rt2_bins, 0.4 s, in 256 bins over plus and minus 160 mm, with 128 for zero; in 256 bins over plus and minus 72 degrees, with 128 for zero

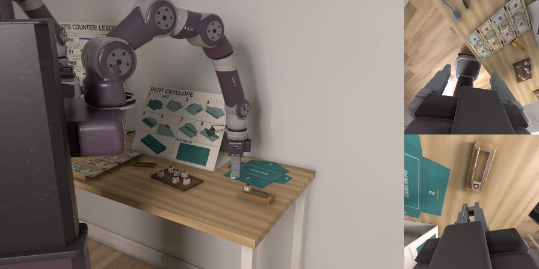R 260 -557 77, 1 0 -100, -95 31 -1, 16. L 487 9 290, 0 0 -100, 0 -100 0, 94. Base. Camera -897 -263 614, 94 -15 -32, -16 -99 -1

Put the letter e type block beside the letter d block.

0 96 93 119 128 128 94 255 128 128 128 128 128 128 0 128 128 128
